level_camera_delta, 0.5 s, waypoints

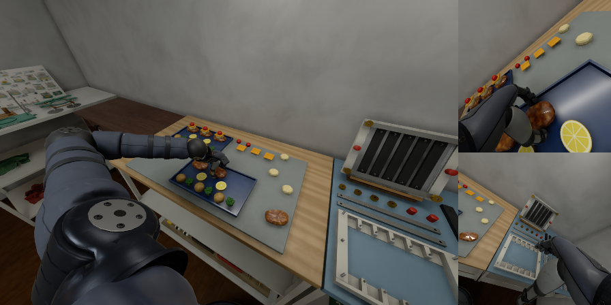R 301 191 30, 0 100 0, 65 0 76, 96, tips 15 -12 123, 21 106 124, 4 106 125, -13 107 122, -28 104 102. L -50 523 503, 0 100 0, -46 0 -89, 57, tips 15 -10 124, 24 -82 125, 7 -81 125, -10 -41 59, -22 -40 53. Base. Camera 560, 0 63 77, 100 0 0

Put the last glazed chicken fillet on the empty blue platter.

R500500500 L530467471500494500514t500506500i500492500m500492500r501502505l500501505 B500500500
